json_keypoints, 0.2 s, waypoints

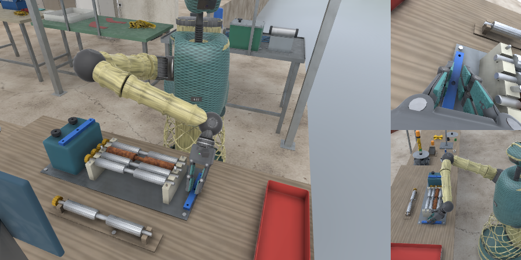R 793 1 32, 63 -22 -74, -32 -95 0, 21. Base. Camera 1387 -12 703, -81 1 -58, -1 100 4
{"arm": {"points": [717.3, 26.7, 121.3, 799.9, 20.2, 32.2, 786.9, -18.5, 32.3]}, "base": [0.0, 0.0, 0.000]}

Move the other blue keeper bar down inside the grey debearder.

{"arm": {"points": [718.5, 26.0, 120.1, 802.0, 26.0, 29.7, 785.1, -25.2, 30.2]}}
